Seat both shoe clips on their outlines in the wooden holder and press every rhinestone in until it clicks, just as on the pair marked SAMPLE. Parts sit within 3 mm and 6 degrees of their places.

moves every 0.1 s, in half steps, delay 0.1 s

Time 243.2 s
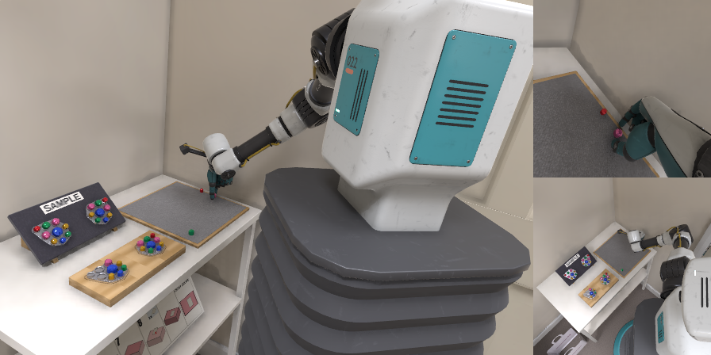C523 R478641542500600500513500599014t515527624i515567625m506544574r490540566l478539560e540547497

Rt500505499i500495499m500500499r500500499l501500499
Rt500500499i500500501m500500501r500500501l501500500
Rt500504499i500496499m500500499r500500499l500500499
Rt500499500i500501500m500500501r500500501l500500501
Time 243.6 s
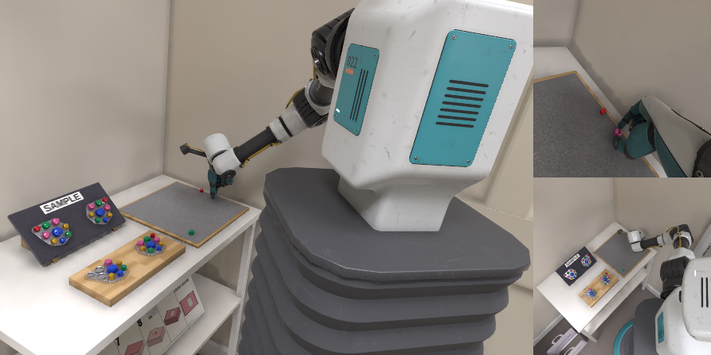C523 R478641542500600500513500599007t515532624i515563625m506544574r490540565l479539559e540547497

Rt500504500i500496499m500500499r500500499l500500499
Rt500499500i500499500m500500501r500500501l500500501
Rt500503499i500495499m500500499r500500499l500500499
Rt501507498i502492498m500500497r500500497l500500497
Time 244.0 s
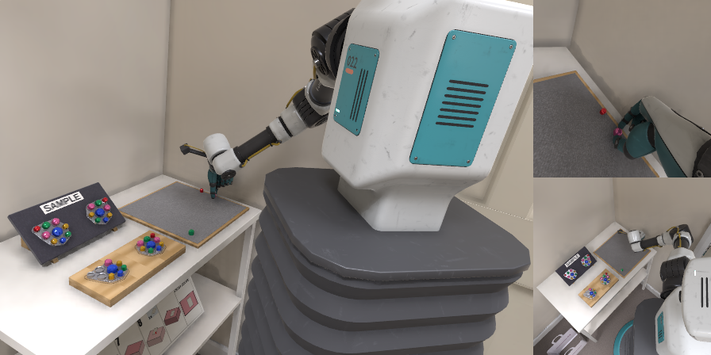C523 R478641542500600500513500599005t515533623i515562625m506544573r490540565l479539559e540547497

Rt501508498i501492498l501500497
Rt501508498i501492498m500500497r500500497
Rm500500497r500500497l501501498
Rt500508498m500500497l500500498
